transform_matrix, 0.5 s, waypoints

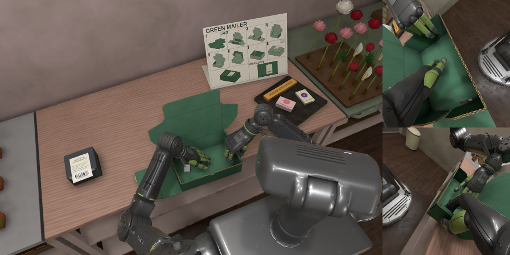R 396 -104 873, -1 -2 -100, -4 100 -2, 5, tips 16 38 123, 23 58 123, 6 57 123, -10 43 56, -22 41 51. L 429 96 843, -5 30 -95, -14 94 30, 31, tips 56 -104 75, 27 -143 97, 6 -157 98, -17 -145 97, -40 -123 85. Base. Camera -68 207 1806, 58 -17 -80, -35 -93 -6
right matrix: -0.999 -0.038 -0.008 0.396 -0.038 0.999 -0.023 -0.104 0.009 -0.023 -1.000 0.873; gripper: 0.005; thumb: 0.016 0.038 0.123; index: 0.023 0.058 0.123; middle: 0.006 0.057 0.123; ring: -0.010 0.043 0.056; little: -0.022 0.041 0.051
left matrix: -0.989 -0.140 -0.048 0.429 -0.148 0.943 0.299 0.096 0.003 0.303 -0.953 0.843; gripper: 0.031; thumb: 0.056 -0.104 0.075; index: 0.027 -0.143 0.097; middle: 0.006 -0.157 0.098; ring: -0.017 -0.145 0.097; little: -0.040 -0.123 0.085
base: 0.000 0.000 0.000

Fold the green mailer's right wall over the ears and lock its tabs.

right matrix: -0.999 -0.039 -0.005 0.396 -0.039 0.999 -0.016 -0.103 0.005 -0.016 -1.000 0.872; gripper: 0.001; thumb: 0.018 0.057 0.115; index: 0.022 0.050 0.121; middle: 0.006 0.053 0.122; ring: -0.010 0.043 0.057; little: -0.021 0.042 0.052
left matrix: -0.988 -0.138 -0.068 0.428 -0.153 0.925 0.349 0.096 0.015 0.355 -0.935 0.836; gripper: 0.016; thumb: 0.055 -0.104 0.075; index: 0.027 -0.144 0.096; middle: 0.000 -0.146 0.109
